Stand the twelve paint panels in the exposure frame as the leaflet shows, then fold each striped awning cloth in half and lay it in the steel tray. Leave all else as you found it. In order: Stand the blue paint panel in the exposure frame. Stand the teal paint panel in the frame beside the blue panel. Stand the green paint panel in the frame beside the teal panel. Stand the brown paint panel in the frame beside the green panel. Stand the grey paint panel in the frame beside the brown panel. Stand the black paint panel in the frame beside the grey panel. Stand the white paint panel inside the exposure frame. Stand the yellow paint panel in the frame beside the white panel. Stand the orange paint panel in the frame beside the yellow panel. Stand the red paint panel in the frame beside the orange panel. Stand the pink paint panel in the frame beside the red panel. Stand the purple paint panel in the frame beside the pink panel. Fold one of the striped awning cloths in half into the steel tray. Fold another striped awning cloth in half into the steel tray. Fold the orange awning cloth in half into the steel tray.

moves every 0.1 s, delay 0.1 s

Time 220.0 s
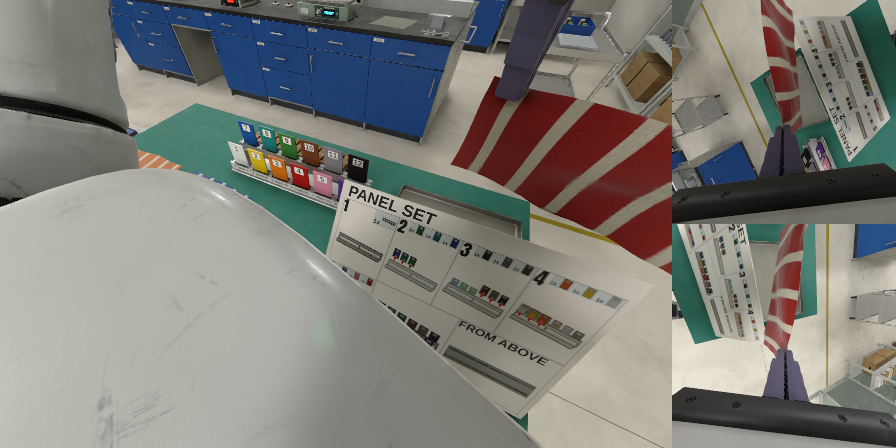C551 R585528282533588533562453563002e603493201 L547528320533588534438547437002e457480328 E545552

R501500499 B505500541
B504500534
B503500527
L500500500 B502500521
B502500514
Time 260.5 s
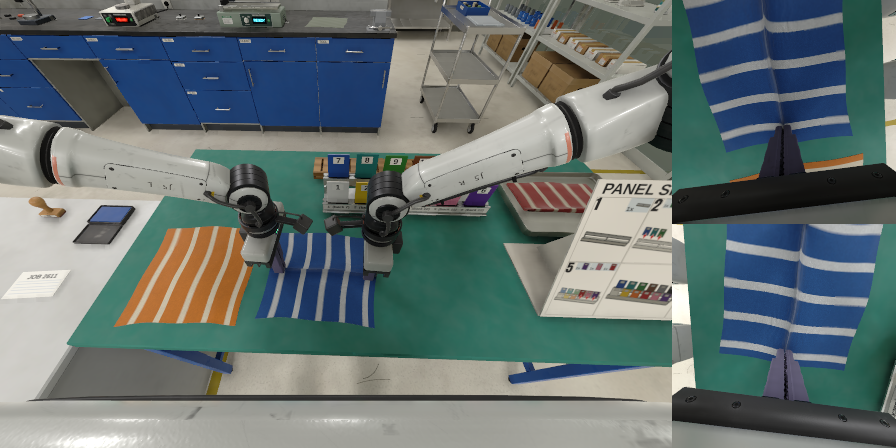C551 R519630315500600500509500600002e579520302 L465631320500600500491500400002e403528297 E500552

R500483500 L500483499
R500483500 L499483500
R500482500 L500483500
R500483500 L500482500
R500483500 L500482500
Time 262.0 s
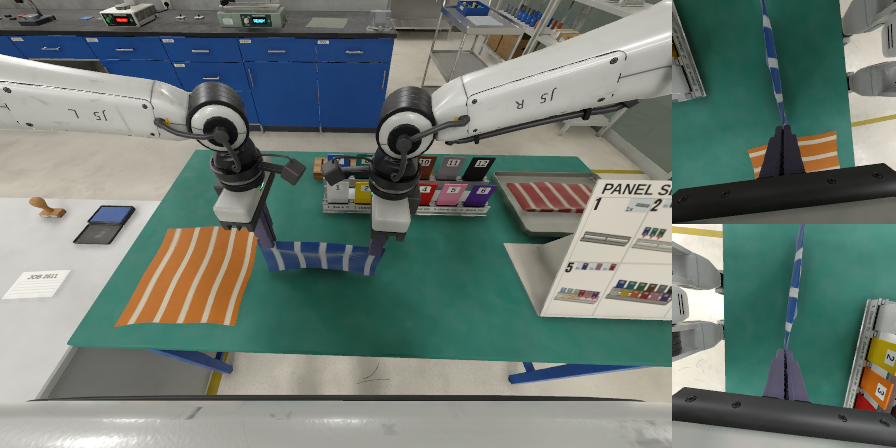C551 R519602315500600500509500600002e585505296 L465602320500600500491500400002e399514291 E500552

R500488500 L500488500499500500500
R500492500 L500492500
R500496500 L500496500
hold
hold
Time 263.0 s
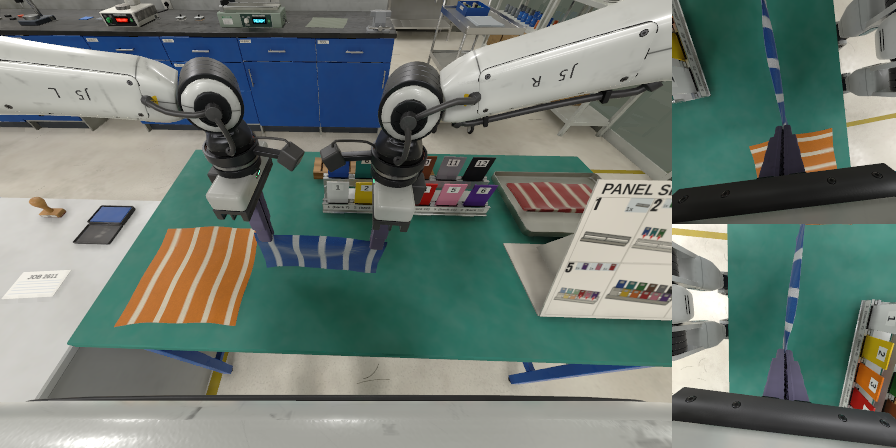C551 R519596315500600500509500600002e586502294 L465597320500600499491500400002e398512290 E500552

R501481500502500500500 L500481500502500500500
R501476500503500500500 L500476500503500500500e498486493
R500473500503500500500 L500473501503500500500e498484492
R501471501503500499500 L501471502504499500500
R502471504504499499500 L502470502505499500500
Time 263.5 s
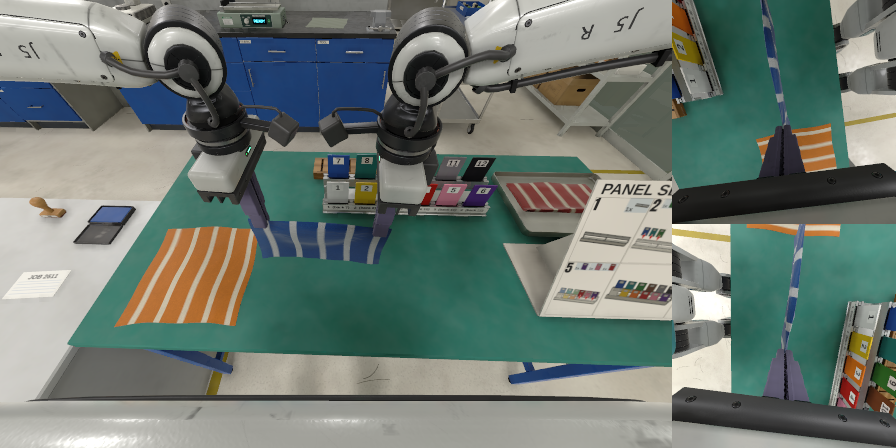C551 R519584315500600505509495600002e588497291 L465585320501600505491505401002e397506287 E500552

R503471505506499499500e503484487 L502470503505499500500
R504471506506499499500e504484486 L503471504506499500500
R504470507506499499500e505486487 L504471504506499500500
R504471507507499499500 L504471504507499499500
R504471507507498499500 L504471505507498499500
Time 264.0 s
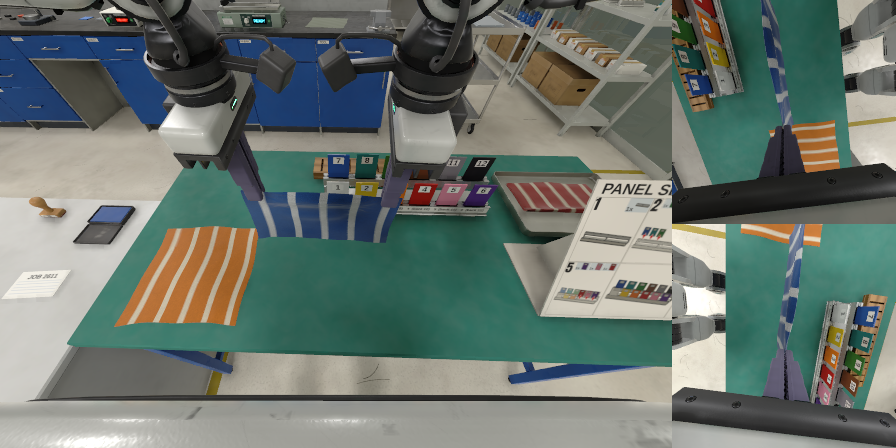C551 R521566319501599517507483598002e590488283 L467566322501599517493517402002e397498282 E500552

R504471507507498500500 L504471505507498500500
R504471508507499500500 L504471505507499500500
R504471508507499499500 L504470505507499500500e503485491
R504471507507498499500 L504471505507498500500
R504471507507498500500 L504471504507498500500
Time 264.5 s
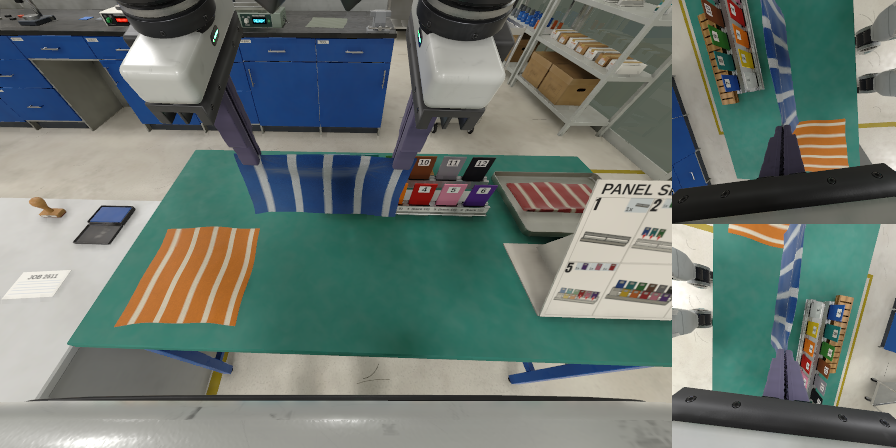C551 R523552323501596528504472596002e593484278 L469552325501596529496529404002e398492279 E500552

R505471508507499500500e504491487 L504471504507499500500
R504471508507499499500e502491487 L504471505507499500500
R504471507507499499500e503493489 L504471505507498500500
R504473507507499500500e504494490 L504472504507498500500
R503475507507498500500 L504475504507499500500
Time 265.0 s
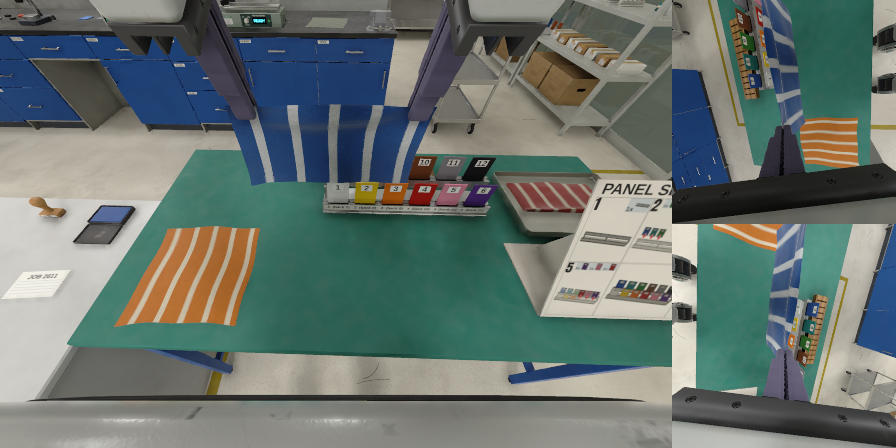C551 R525536326500591541501459591002e594480272 L471536327500591541499541409002e401485275 E500552

R503480505505499500500 L503481503505499500500
R502486503503500500500 L502486502504499500500
R501493502502499500500 L501492502
hold
hold
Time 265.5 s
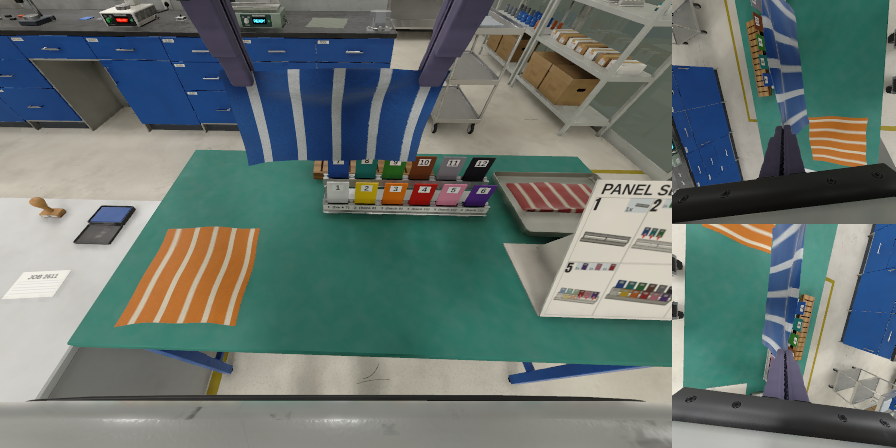C551 R526528328499588547499453588002e596478269 L472528328499588547500547412002e403482273 E500552

hold
hold
hold
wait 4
B500500498
B500500492
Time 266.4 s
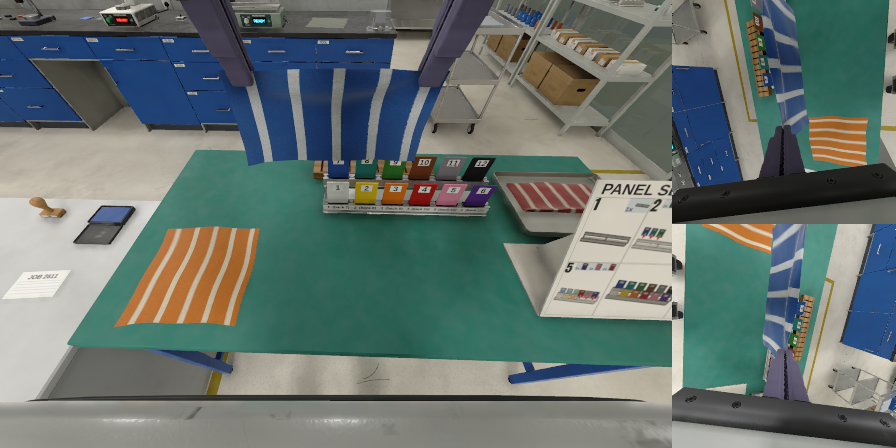C551 R526528328499588547499453588002e596478269 L472528328499588547500547412002e403482273 E500552

B500500485
B500500479
B500500472
B500500465
R501500500 L501500500 B500500459
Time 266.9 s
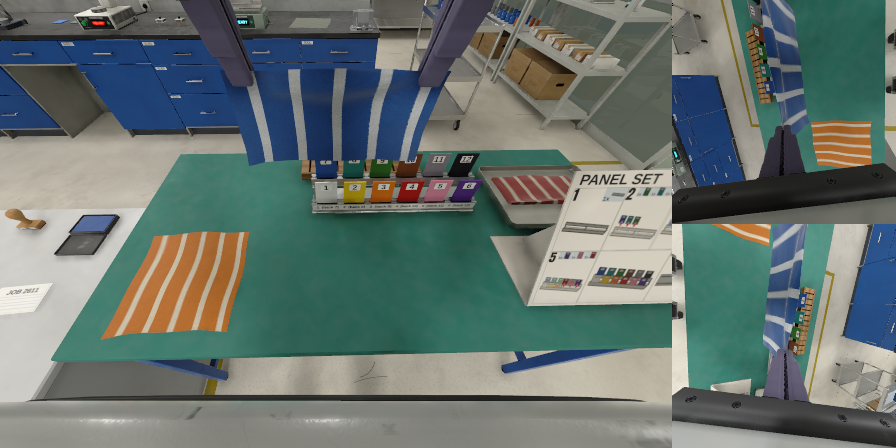C551 R526528328499588547499453588002e596478269 L472528328499588547500547412002e403482273 E500552

R501500500500501500500 B500500453
B500500448
L500500500500501500500 B500500443
B500500438
R501500500 L501500500 B500500433
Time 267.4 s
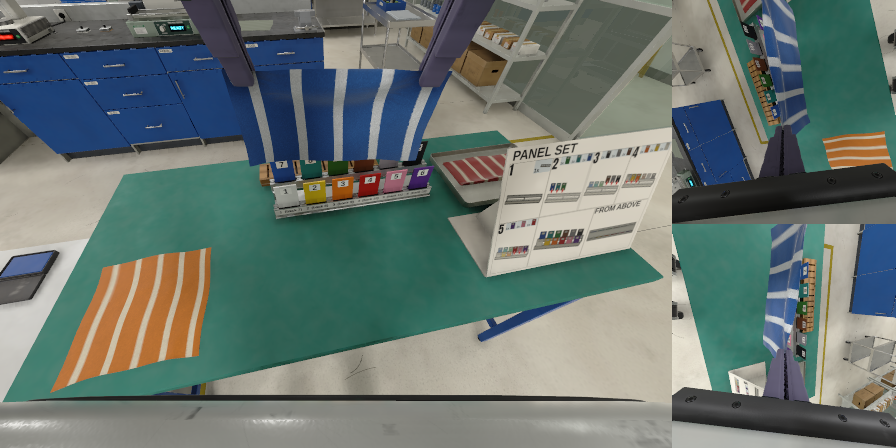C551 R527528328500588547500453588002e596478269 L472528328499588547500547412002e403482273 E500552

B500500429
B500500426
B500500423
B500500421
B500500419
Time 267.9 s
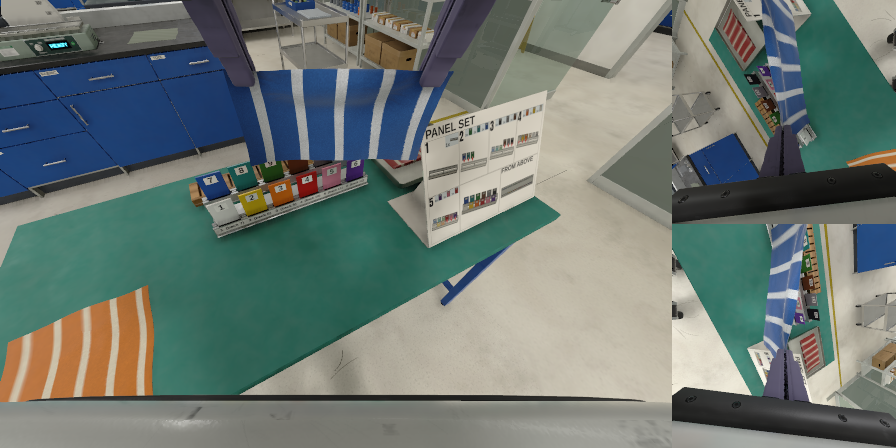C551 R527528328499588547500453588002e596478269 L473528328500588547499547412002e403482273 E500552

B500500417
B500500417
B500500417
B500500418
B500500418
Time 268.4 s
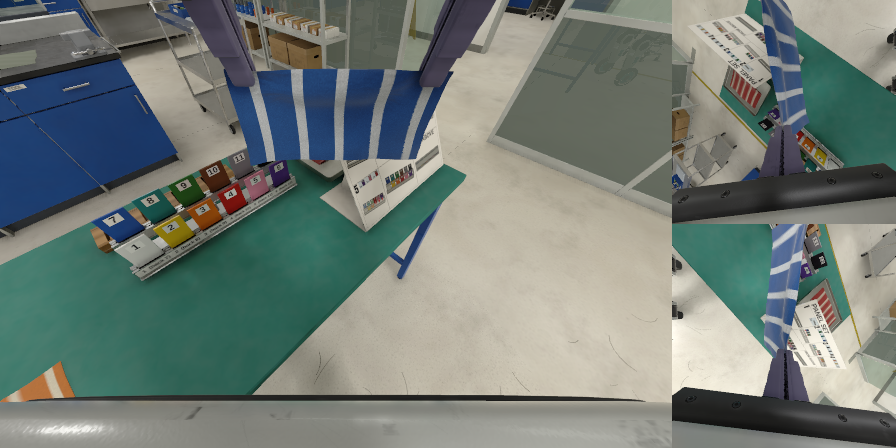C551 R527528328499588547500453588002e596478269 L473528328500588547499547412002e403482273 E500552

B500500420
B500500422
B500500425
B500500429
B500500433
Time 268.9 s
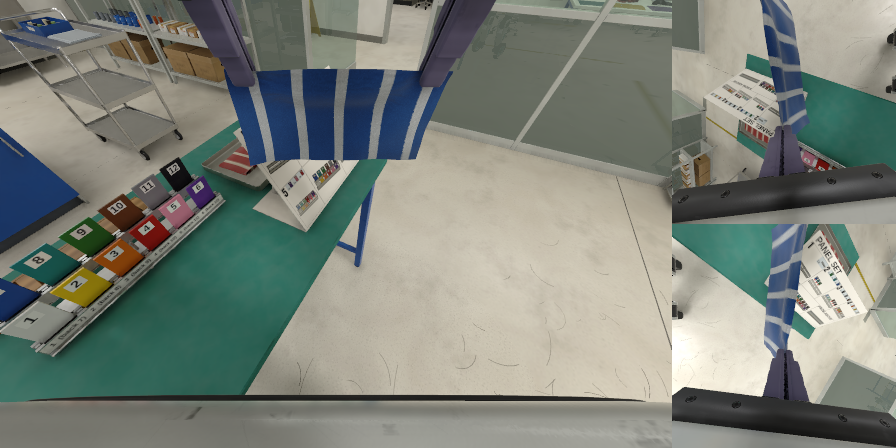C551 R527528328499588547500453588002e596478269 L473528328500588547499547412002e403482273 E500552

B500500437
B500500441
B500500446
B500500452
B500500458
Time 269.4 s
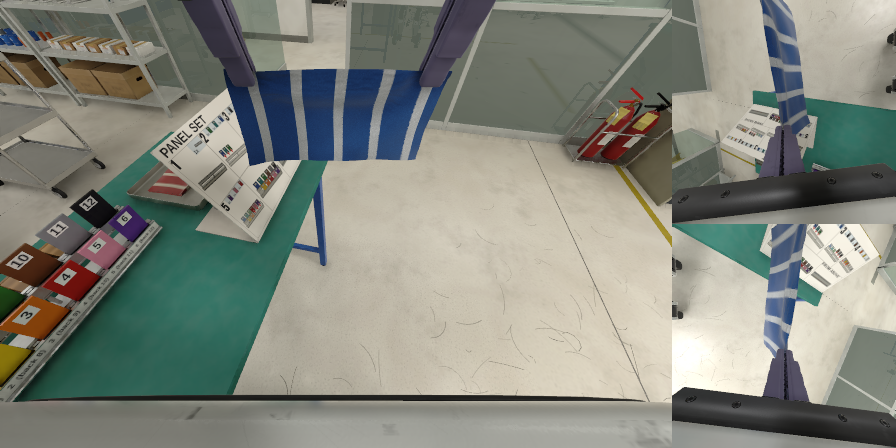C551 R527528328499588547500453588002e597478267 L473528328500588547499547412002e404482274 E500552

L499500500 B500500464
R499500500 B500500470
L499500500 B500500477
B500500483
R499500500 L498500500 B500500490
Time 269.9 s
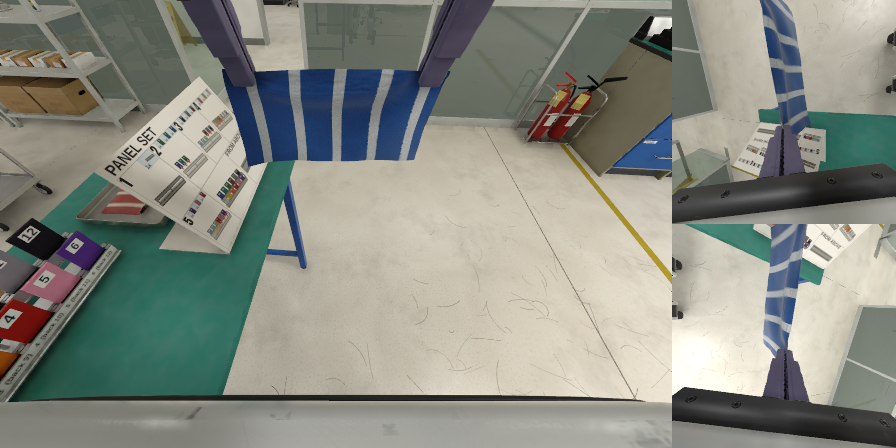C551 R526528328499588547500453588002e596478269 L472528328500588547499547412002e403482273 E500552

B501500497
B505500500
L500500500 B513500500
B522500500
B530500500
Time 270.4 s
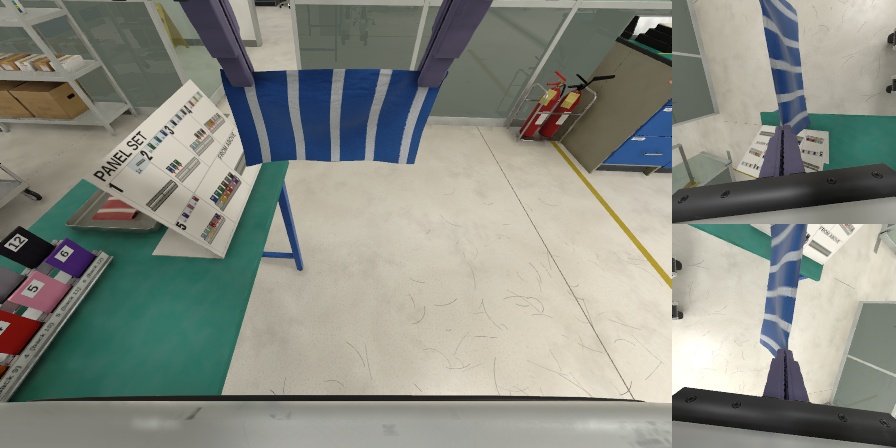C551 R526528329500588547500453588002e596478269 L472528328500588548499548412002e403482273 E500552

B537500500
B544500500
B550500500
B556500500
B561500500
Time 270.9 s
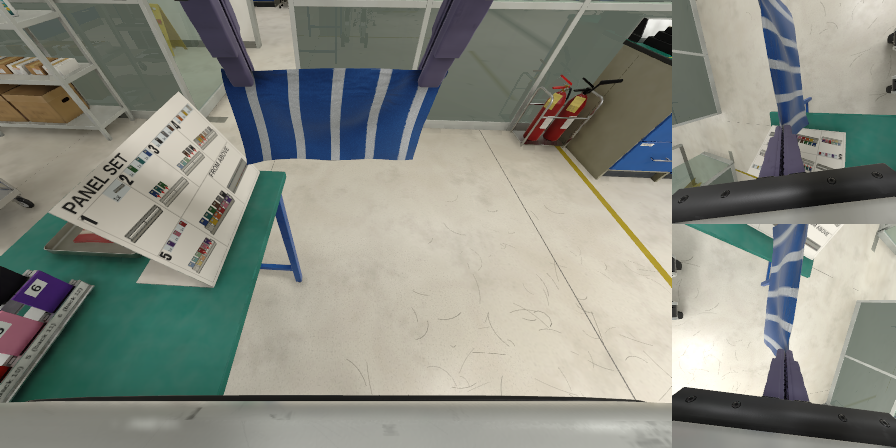C551 R526528329500588547500453588002e596478269 L472528328500588547499547412002e403482273 E500552

B564500500
B566500500
B568500500
B570500500
B570500500
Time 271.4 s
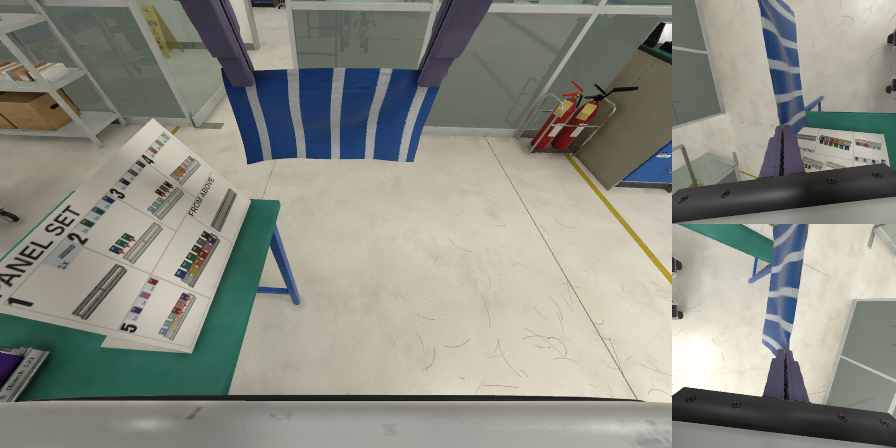C551 R526528329500588547500453588002e596478269 L472528328500588547499547412002e403482273 E500552

B569500500
B566500500
B563500500
B559500500
B555500500
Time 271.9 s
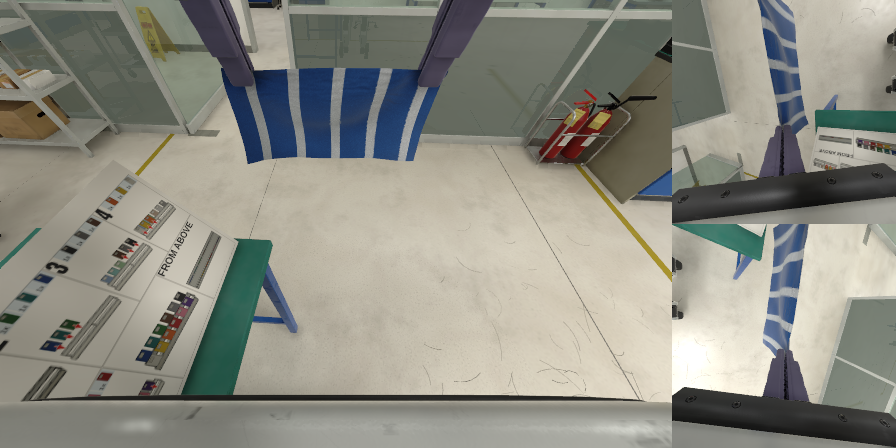C551 R526528328500588547500453588002e596478269 L472528328500588547499547412002e403482273 E500552

B549500500
B542500500
B535500500
B528500500
B521500500
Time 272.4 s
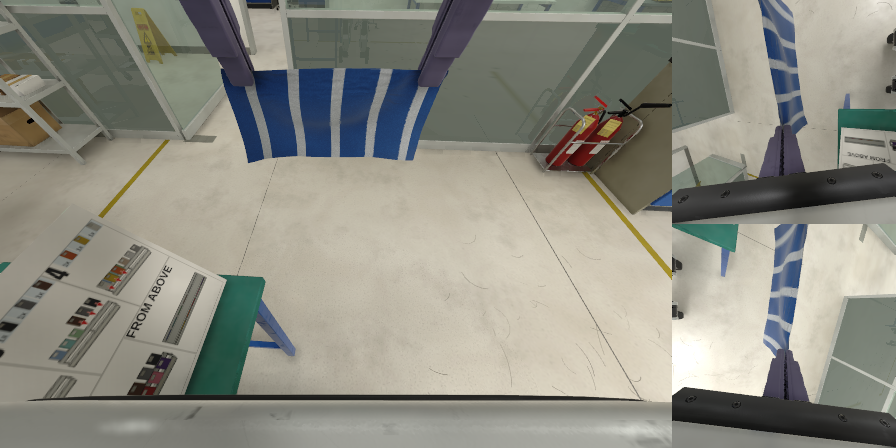C551 R526528328500588547500453588002e595478269 L472528328500588547499547412002e403482272 E500552

B513500500
hold
B500500501
B499500503
B500500505
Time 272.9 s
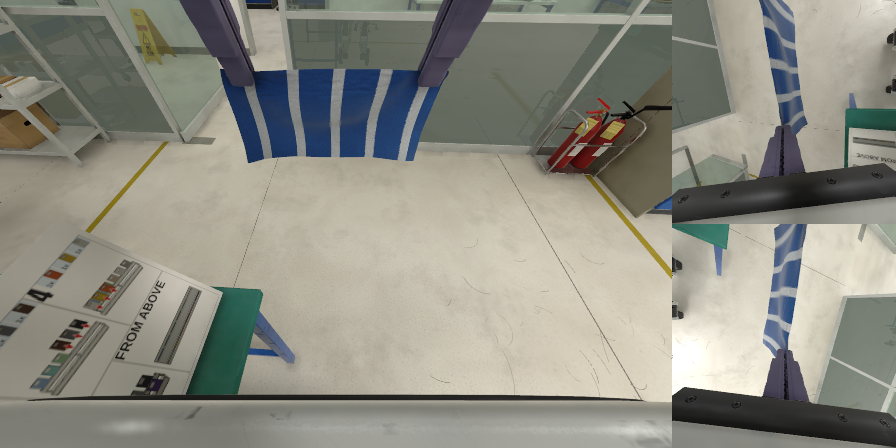C551 R526528329500588547500453588002e595478269 L472528328500588547499547412002e403482273 E500552

B501500506
B502500508
B502500509
B502500511
B501500512
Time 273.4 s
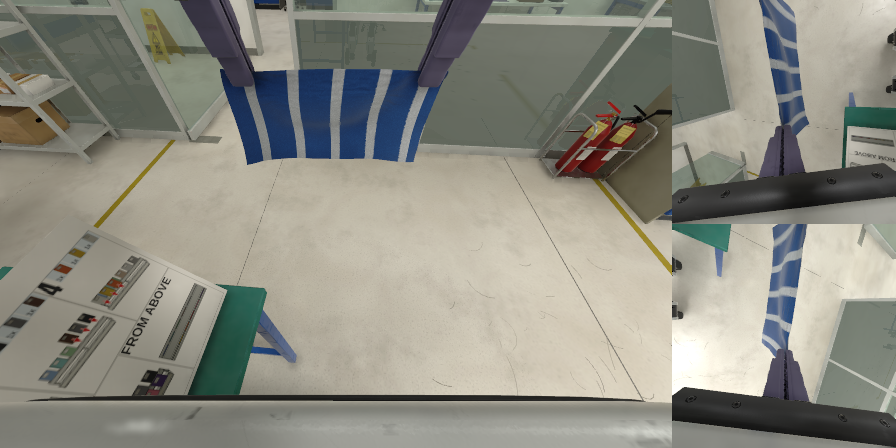C551 R526528329500588547500453588002e595478269 L472528328500588547499547412002e403482273 E500552

B501500514
B502500515
B502500516
B502500516
B502500516
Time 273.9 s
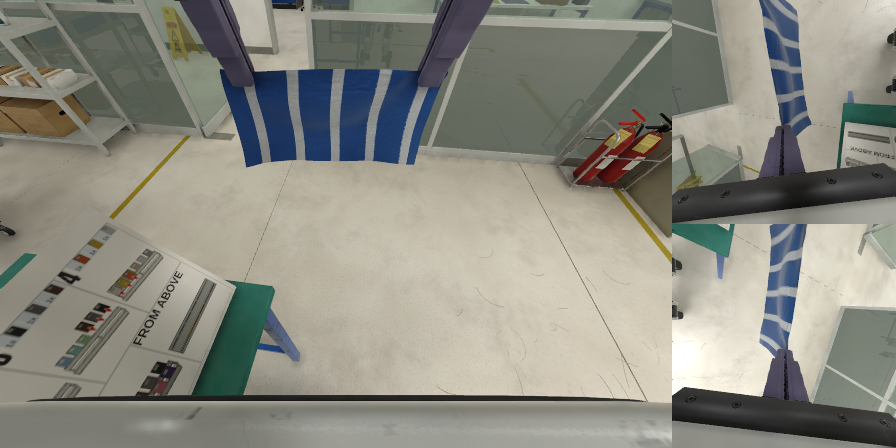C551 R526528329500588547500453588002e595478269 L472528328500588547499547412002e403482273 E500552

B502500517
B502500517
B502500517
B502500517
L500500500500499500500 B502500517
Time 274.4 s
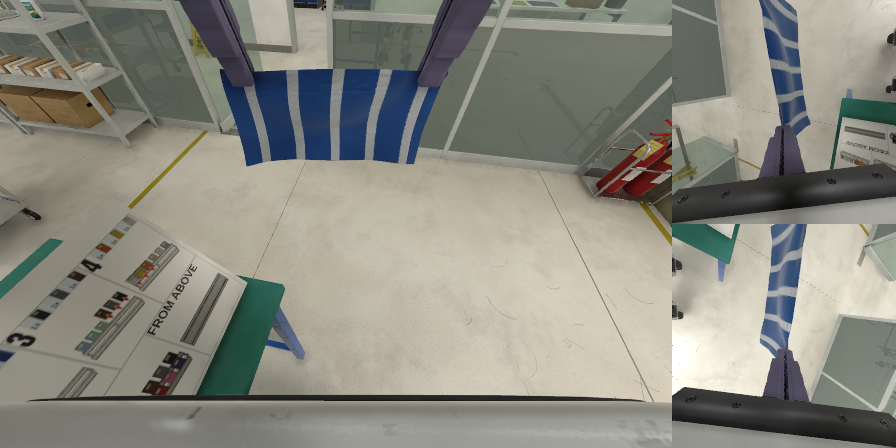C551 R526528329500588547500453588002e596478269 L472528328500588547499547412002e403482273 E500552

B502500516
B502500515
B501500514
B501500512
B501500511
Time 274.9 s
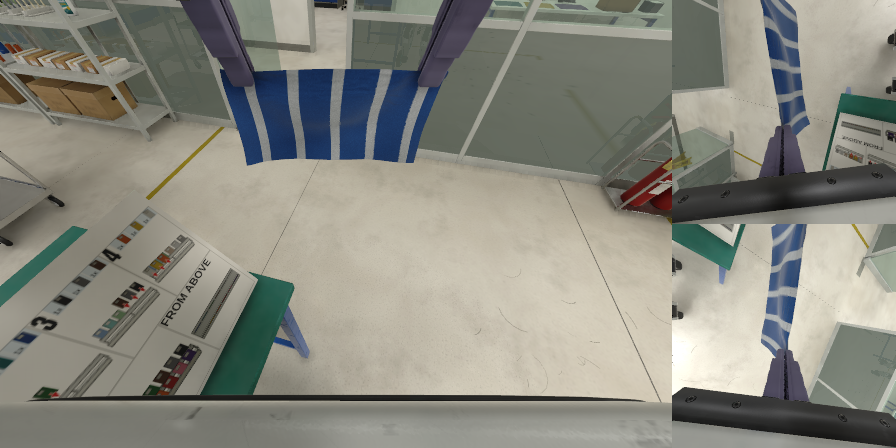C551 R526528328500588547500453588002e595478269 L472528328500588547500547412002e403482273 E500552

B501500510
B501500509
B501500507
B501500505
R501500500500499500500 B501500503
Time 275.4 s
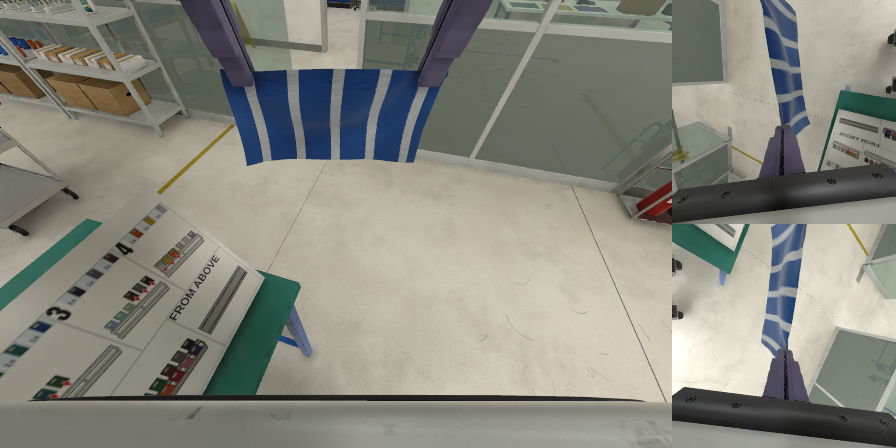C551 R526528328500588547500453588002e596478269 L472528328500588547500547412002e403482273 E500552

hold
R500500500
hold
hold
hold
hold
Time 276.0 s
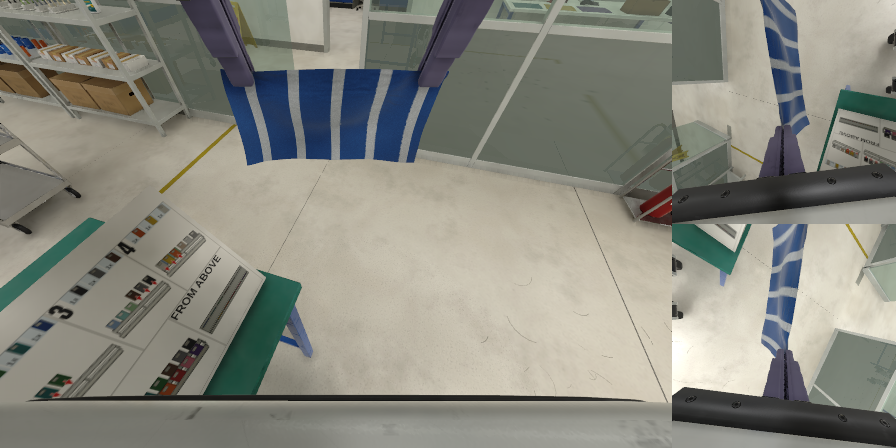C551 R526528328499588547499453588002e596478269 L472528328499588547500547412002e403482273 E500552

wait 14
B500500501
B499500506
B499500515
B498500525
R499500500 B497500533
R499500500 L499500500 B497500541
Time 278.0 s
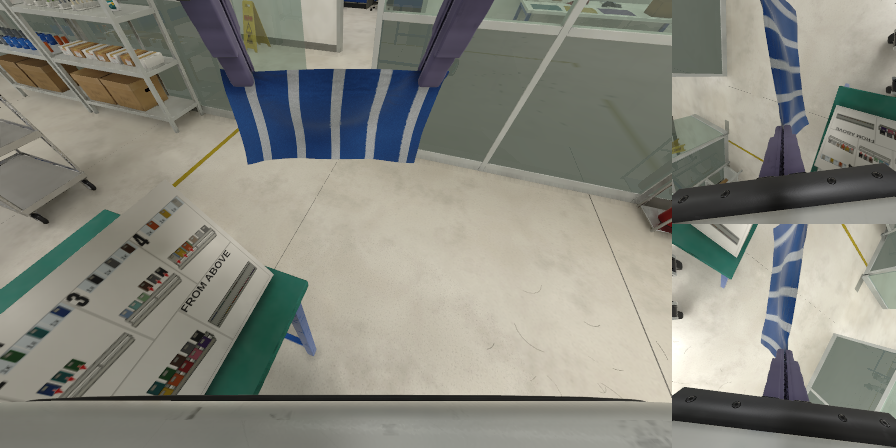C551 R526528328499588547499453588002e596478268 L472528328499588547500547412002e403482274 E500552

B496500548
R498500500 L498500499 B496500555
B495500562
B495500567
B494499571
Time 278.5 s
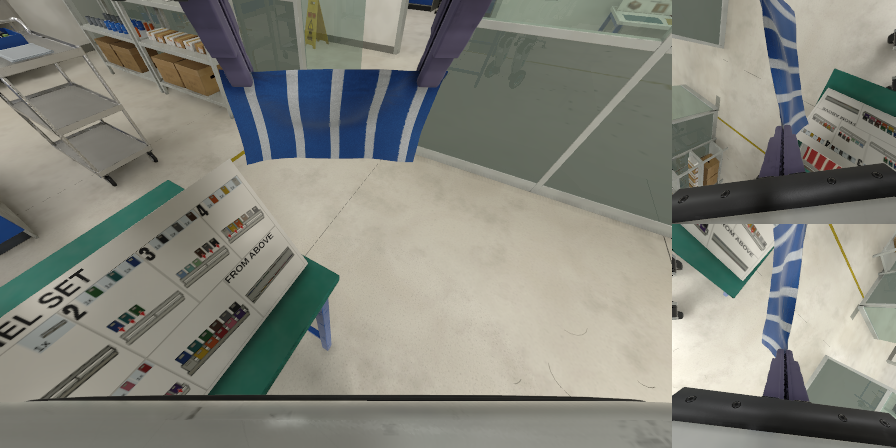C551 R526528329499588547499453588002e597478267 L472528328500588547500547412002e404482275 E500552

L500500500 B494499575
B494499578
R499499500 L499500500500499500500 B494500580
B494500580
B493500580
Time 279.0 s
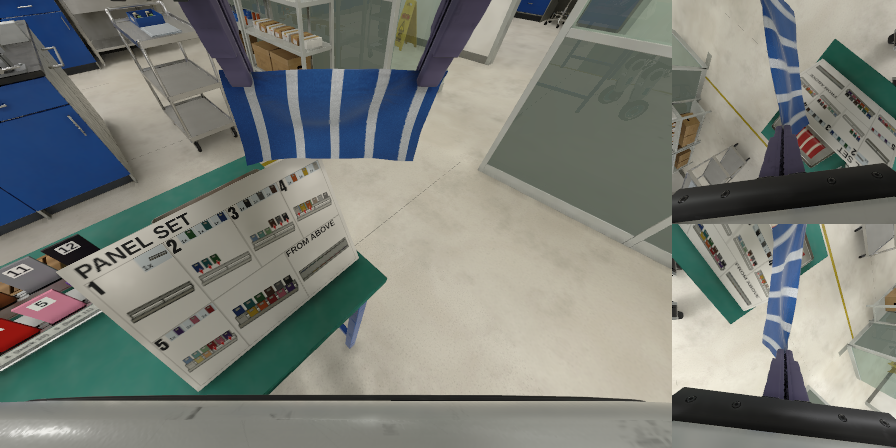C551 R526528329499588547499453588002e597478266 L472528328499588547501547412002e404482276 E500552

B493499579
R500500499 B494499577
B495499574
B495500569
B495500564
